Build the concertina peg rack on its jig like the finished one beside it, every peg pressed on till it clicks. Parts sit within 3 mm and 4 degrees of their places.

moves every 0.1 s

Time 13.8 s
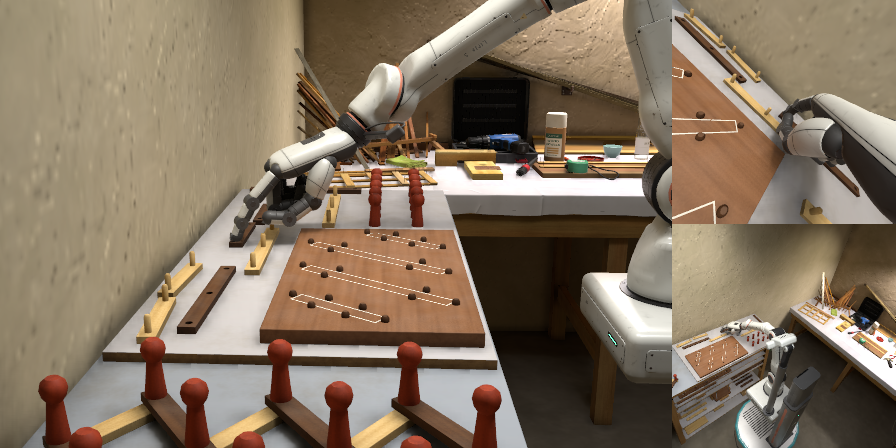C514 R482587564483598496404482480000t547611634i541658672m508558591r486553584l469553578e613479559

R512501502
R511499502i500497501
R508493502501500499500
R503486501i500497501
R501477500
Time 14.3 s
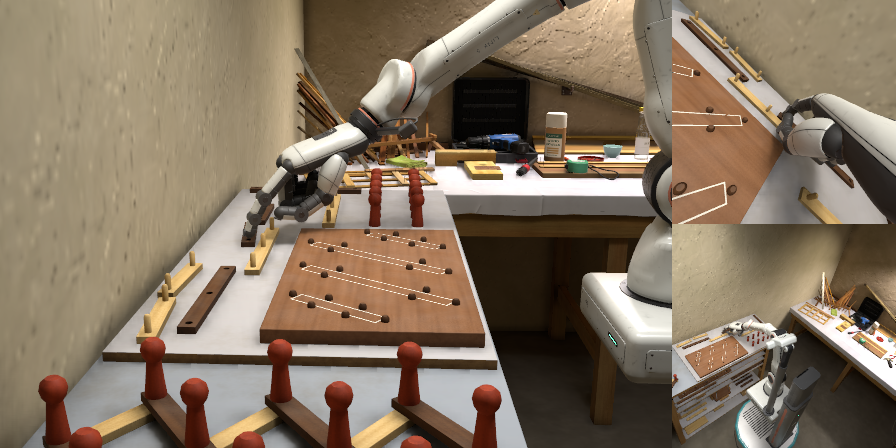C514 R486584564483598497404482480000t547611634i541655673m508558591r486553584l469553578e617478559

R501473500i500501500
R501476500
R500483501
R501492500
R501497500
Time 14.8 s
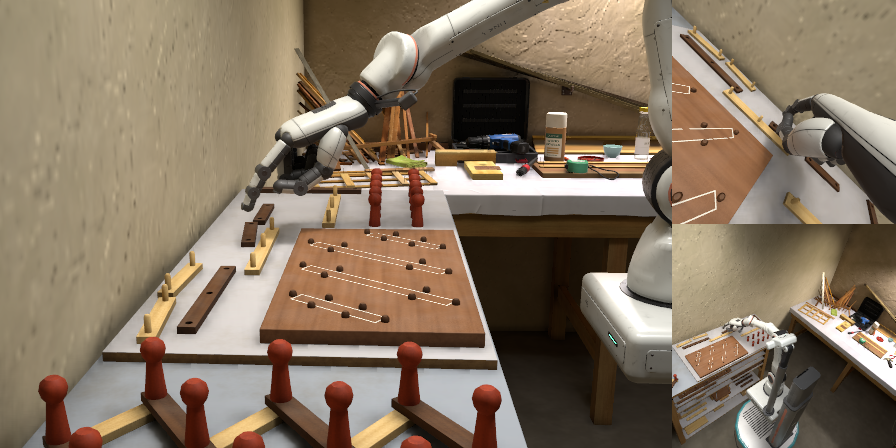C514 R487574564483599497403483480000t547611634i541656673m508558591r486553584l469553578e621477558

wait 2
Rt500497503i499499500
Rt498478522i494498502m500500502r500501500
Rt490434544i487495503m501501507r500501502l501500501
Rt484397540i488493503m501501508r500501504l501500502
Rt482406521i489494502m501503511r500503508l501502506
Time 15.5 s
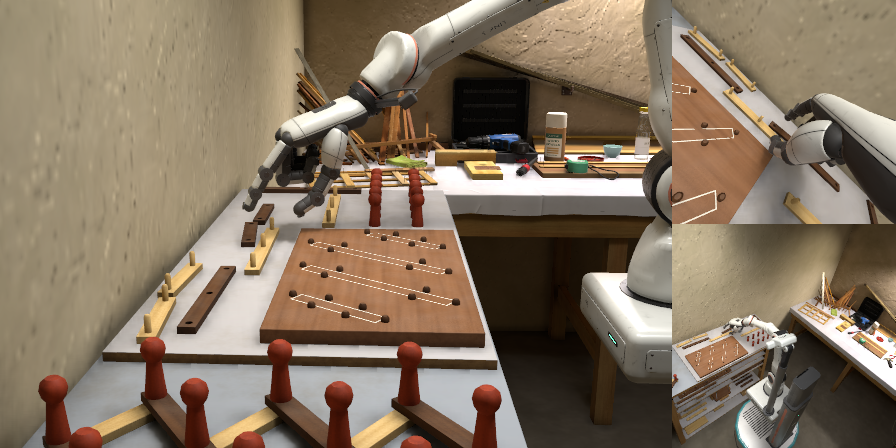C514 R487574564483599497404483480031t539553676i529652675m509558597r486554585l469553579e621477558

Rt483434500i492497501m500504509r500502507
Rt489468494
Rt494485496r500501502l500501502
Rr500501502
R501497501t500508501i500496501
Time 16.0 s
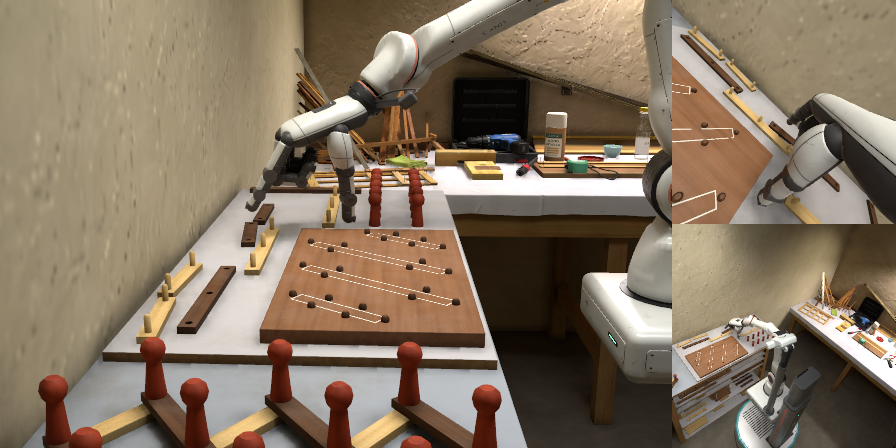C514 R487574564483599497404483480098t522485675i521647677m509562606r486557593l469556585e621477558

R501495502t500515501i500490501l501500500
R501492504500501500500t500516501i500487501
R502489506t500512500i500489500
R503487508500501499500t500512500i500490500
R504485511500502499500t500514500i500489500
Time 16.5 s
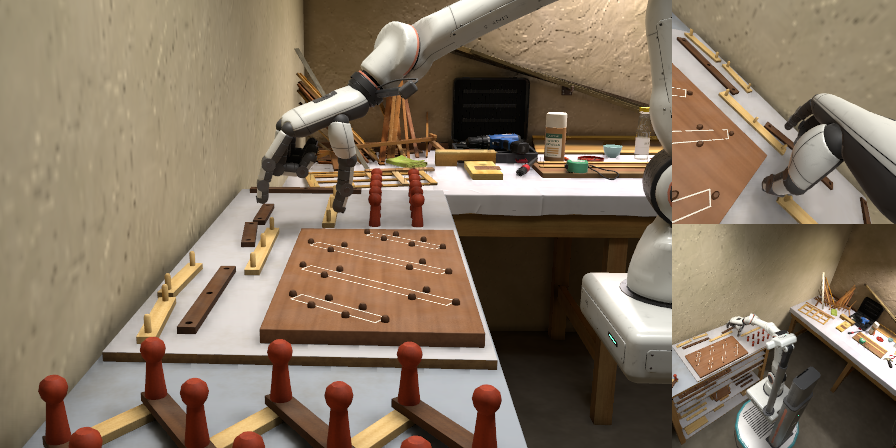C514 R487570567484599497403483481070t522505677i522631678m509562606r486557594l470556585e623477558

R504485514500503498500t500514500i500489500
R505485515500503498500t500511499i500490500
R505487517500503498500t500509494i500489498
R506489519500503498500t500509487i500489492
R506491521500503498500t500508485i500488485
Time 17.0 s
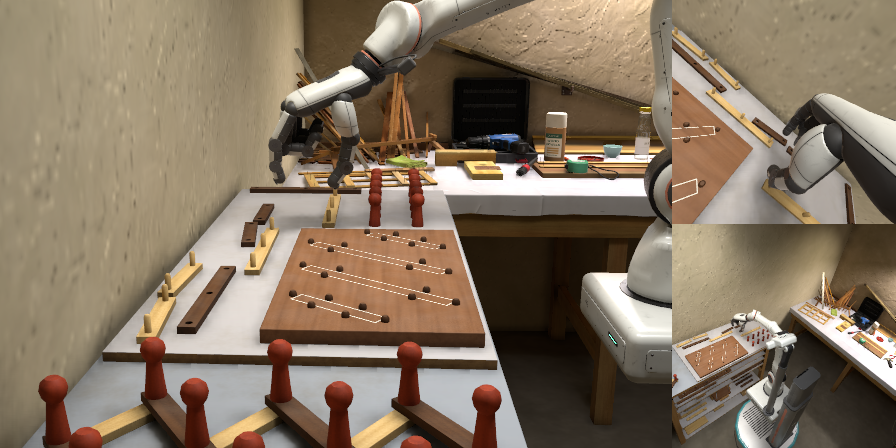C514 R489563575487599498402487487041t522524671i522612676m509562606r486557594l470556585e625476558

R506494521500503497500t500503491i502488481
R506496521501503497500t501505490i502490486
R506499521501503497500t502509493i502490493
R506500521500504498500t500502497i499502501
R506501522500504498500t501507496i501497498m500500498r499500498l500500498
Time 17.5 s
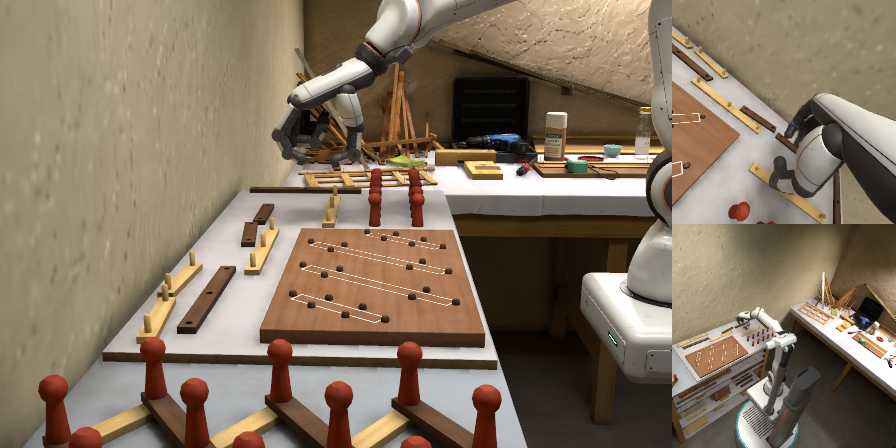C514 R493562587491600498401491493023t524535656i524596657m509562606r486557594l470556585e624476559

R506503520501503497500t500497499i501497499m500499500r499500500l500499500
R506506520501503497500t501504499i501493499m500499500l500500501
R505509519500503498500t501505500m500500501r500500501l500500501
R505510518500503498500t501506500
R505512517501503498500
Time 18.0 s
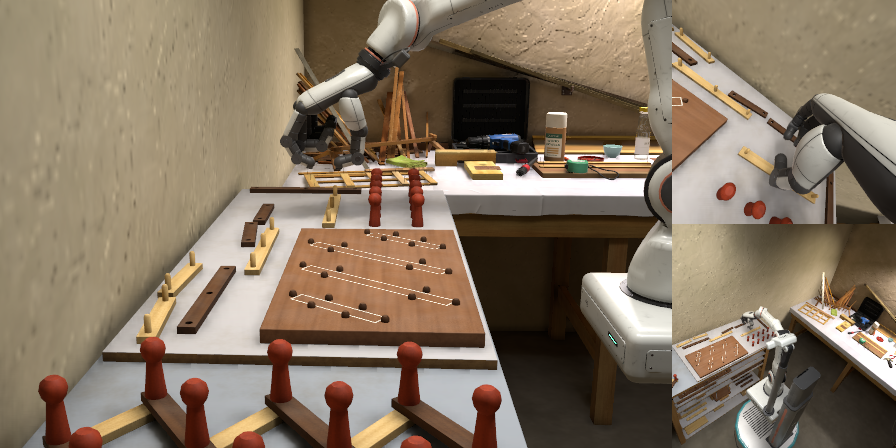C514 R495566598496600499400496499016t524539655i524592657m509561605r486557594l469556585e622477562

R505514515501503498500t500501499i501496498
R505517514501503498500t500508496i502489495m500500496r500501496l501501497
R504518513t500501500i500501500m500500501r500501500l501500500
R503517510500502499500m500500501r500500501
R503517509
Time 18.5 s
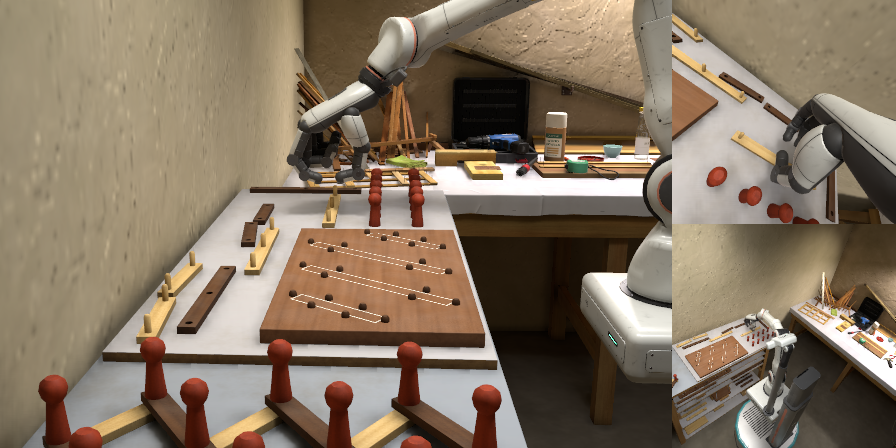C514 R497575605499600499400499504011t524543654i525590656m509561605r486557593l470556584e618478565

R503514507i499502501
R503512506501501500500
R502510504
R501507503500501499500
R501503502
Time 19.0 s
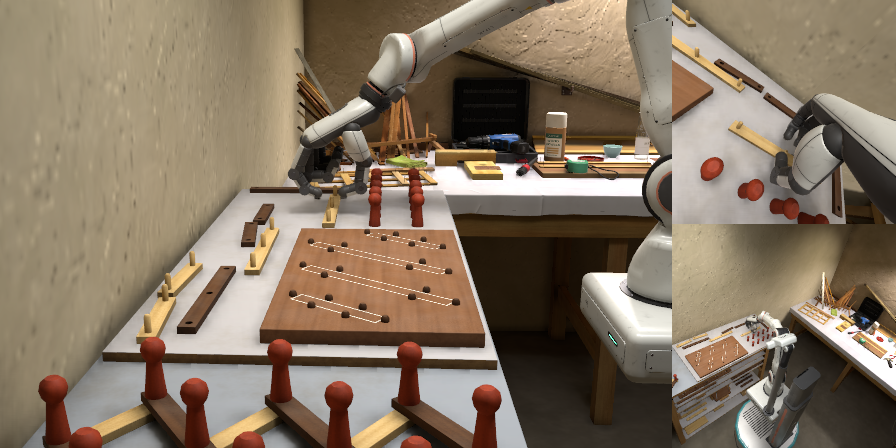C514 R498582608500600499400500505014t524542654i524592657m509562605r486557594l470556585e616479566

R501500501
hold
hold
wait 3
R502505500501500500500
R503510500
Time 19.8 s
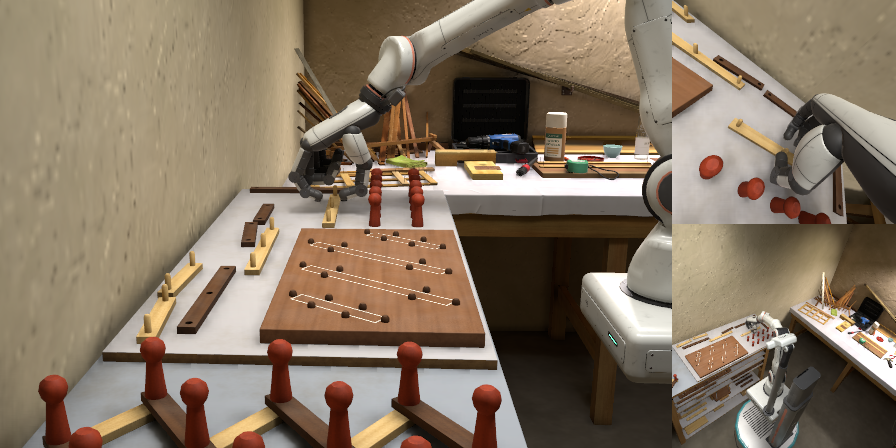C514 R499583609500600500400500505014t524542654i524592657m509562605r486557594l470556585e616479567

R503511500501499501500
R501508500
R501505500500500500500
hold
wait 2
Rt500506500i501495500
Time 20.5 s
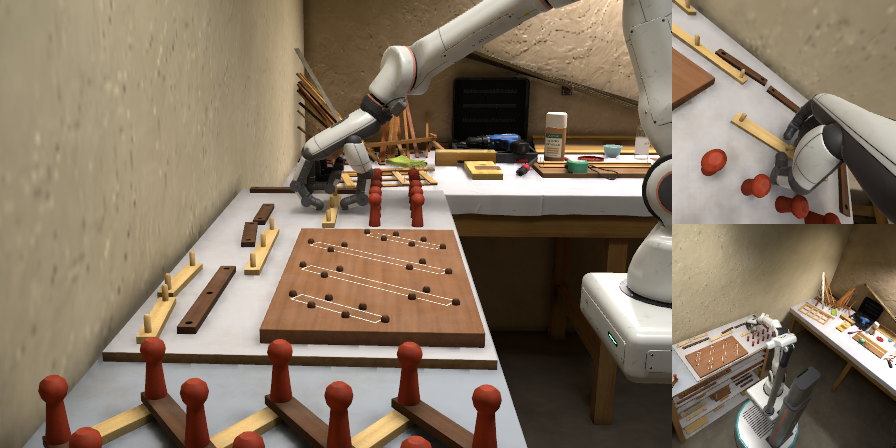C514 R499587609500600500400500505014t524542654i524592657m509562605r486557594l470556585e615479567

R501500500
Ri501495500
R501501499i500495500
Ri500495500
R500501500t500501500i500495499
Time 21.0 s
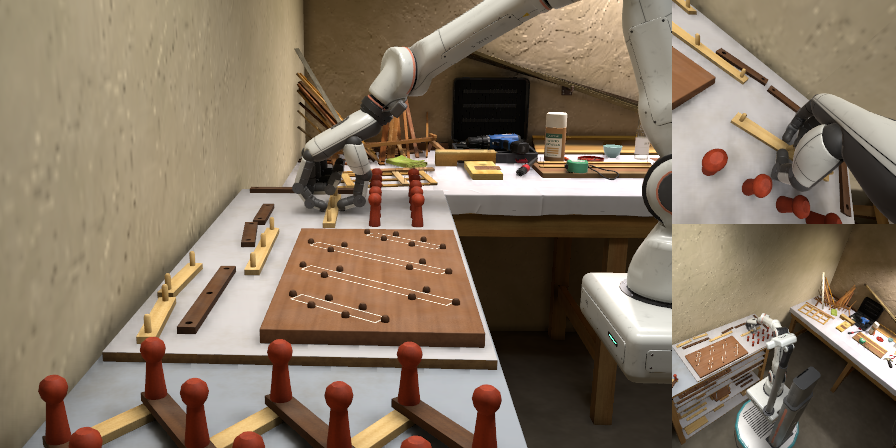C514 R499587609500600500400500505005t525547654i525585657m509561605r486557594l470556585e615479567

Rt500498500i500499499
R501501500t500503498i501496497m500500498r500500498l500500499
Rt501508496i502493496m500500495r500500496l500500496
R501499500t501505498i501495498r500500496l501500496
R501494500t501506498i501494498m500500495r500500496l501501496
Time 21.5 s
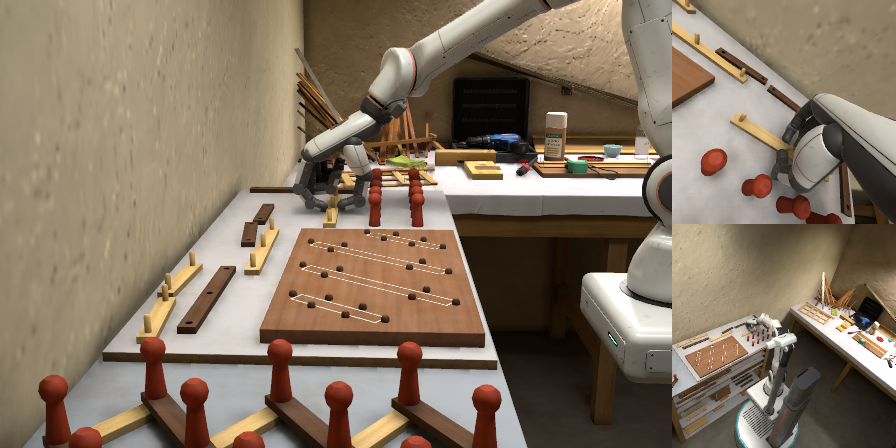C514 R499588609500600500400500505005t525547654i526584656m509562601r486557590l470556582e614480567

R501488500t500507498i500493498m500500496r500500496l501501496
R501482499t501508497i501493497m500500496r500500496
R501478499500501500500t500509497i501492497m500500496r500501496l500501497
R501473494500504500500t501510496i502491496m500501496r500501497l500501497
R502470488500509500500
